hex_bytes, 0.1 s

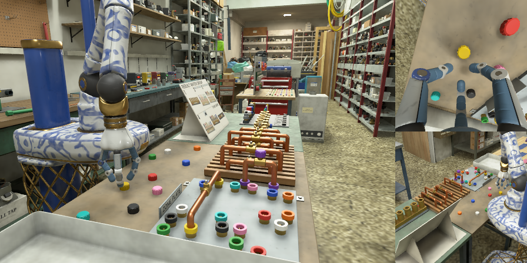R -218 315 719, 1 100 0, 95 -1 -30, 37, tips 0 -27 147, 23 13 146, -23 13 147. Base. Camera 338, 0 24 97, 100 1 0

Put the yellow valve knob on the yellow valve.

8737D3802800800800BD3800800800800800800800800800800800800
